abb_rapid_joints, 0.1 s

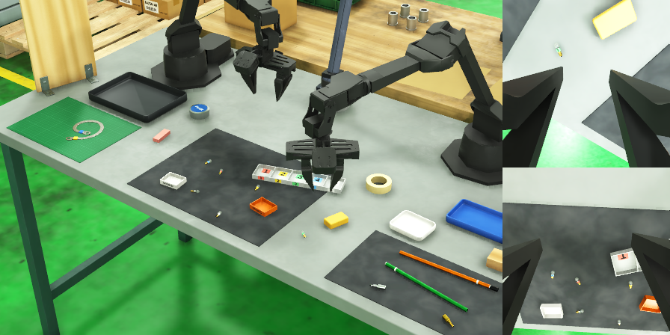R joints 63 31 58 -1 93 62, 290 -28 156, 1 -4 -100, -2 100 -4, 66. L joints 23 32 63 0 86 56, 525 270 121, 0 1 -100, -53 85 1, 34. Camera 1812 999 1126, -69 -49 -54, -56 83 -3
T_ROB_R: MoveAbsJ [63.2,30.6,58.2,-1.5,92.8,62.1], vmax, fine, tool0;
T_ROB_R: g_MoveTo 66.0;
T_ROB_L: MoveAbsJ [23.4,31.8,62.9,-0.3,85.7,55.5], vmax, fine, tool0;
T_ROB_L: g_MoveTo 34.0;

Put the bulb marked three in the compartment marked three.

T_ROB_L: MoveAbsJ [23.8,36.5,59.3,-0.3,84.5,63.4], vmax, fine, tool0;
T_ROB_L: g_MoveTo 34.1;
